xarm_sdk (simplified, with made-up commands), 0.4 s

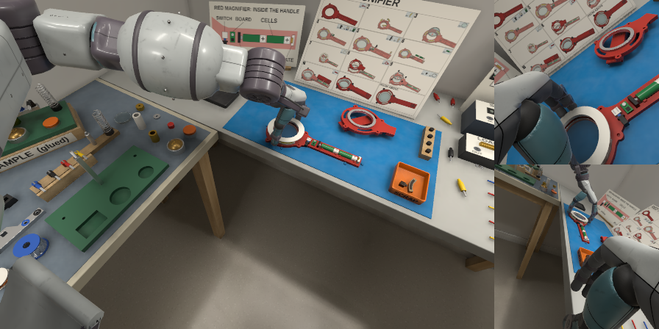R 541 -378 68, 1 19 -98, 39 90 18, 38, tips 21 29 153, 30 87 155, 6 87 154. L 693 157 28, 2 1 -100, -99 14 -2, 102, tips 21 1 153, 30 -122 154, 5 -121 154. Base. Camera 208 34 500, 53 27 -80, 46 -89 0
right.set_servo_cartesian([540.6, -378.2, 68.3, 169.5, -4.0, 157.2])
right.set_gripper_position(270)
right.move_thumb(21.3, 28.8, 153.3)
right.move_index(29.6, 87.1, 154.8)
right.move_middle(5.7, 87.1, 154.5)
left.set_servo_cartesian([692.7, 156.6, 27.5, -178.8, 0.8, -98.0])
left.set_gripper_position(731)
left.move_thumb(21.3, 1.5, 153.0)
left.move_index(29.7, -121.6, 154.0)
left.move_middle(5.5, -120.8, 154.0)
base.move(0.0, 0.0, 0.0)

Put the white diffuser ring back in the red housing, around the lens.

right.set_servo_cartesian([540.3, -378.2, 68.5, 169.5, -4.0, 157.2])
right.move_thumb(21.7, 29.4, 153.6)
right.move_index(29.6, 87.6, 154.8)
right.move_middle(5.7, 87.3, 154.5)
left.set_servo_cartesian([693.0, 156.9, 21.7, -178.8, 0.8, -98.0])
left.set_gripper_position(627)
left.move_thumb(21.3, -9.9, 154.0)
left.move_index(29.7, -113.8, 155.3)
left.move_middle(5.5, -117.7, 154.2)
